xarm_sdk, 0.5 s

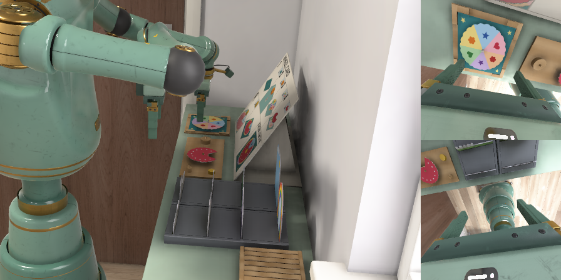R 285 17 221, 0 0 -100, 0 -100 0, 110. L 402 493 66, -1 1 -100, -6 -100 -1, 110. Base. Camera 387 -1323 817, 2 90 -43, 100 0 5
right.set_servo_cartesian([284.6, 17.5, 221.3, 180.0, 0.0, 0.0])
right.set_gripper_position(850)
left.set_servo_cartesian([401.6, 492.7, 65.5, -179.2, 0.3, -3.2])
left.set_gripper_position(850)
base.move(0.0, 0.0, 0.0)

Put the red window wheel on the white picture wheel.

right.set_servo_cartesian([284.7, 17.4, 221.1, 180.0, 0.0, 0.0])
left.set_servo_cartesian([405.4, 372.6, 66.0, -179.5, 0.6, -3.3])
base.move(0.3, 0.0, 0.0)
